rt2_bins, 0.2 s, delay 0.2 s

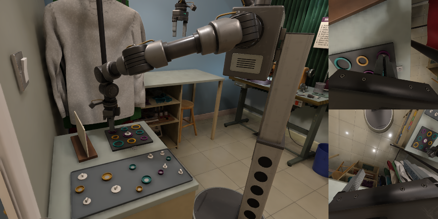R 457 -25 488, 0 0 -100, 0 100 0, 110. L 591 411 33, 0 0 -100, 54 -84 0, 5. Base. Camera -74 1021 504, 47 -80 -38, -85 -52 3

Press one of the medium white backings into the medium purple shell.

0 128 128 128 128 128 128 0 128 128 132 128 128 128 222 128 128 128
